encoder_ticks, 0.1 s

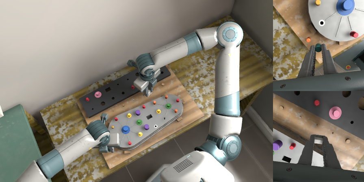R joints -49 135 62 120 115 -79 62, 495 -231 75, 0 0 -100, 7 -100 0, 21. L joints 119 31 -98 129 -66 81 -127, 417 95 67, 0 0 -100, -66 -75 0, 16. Torso joints 371. Base. Camera 37 157 1292, 37 -26 -89, -69 -72 -8
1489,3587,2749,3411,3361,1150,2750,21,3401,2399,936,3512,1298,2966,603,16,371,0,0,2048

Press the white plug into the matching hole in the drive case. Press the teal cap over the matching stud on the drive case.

1539,3608,2762,3415,3420,1135,2824,0,3434,2370,940,3450,1342,2981,691,0,371,0,0,2048
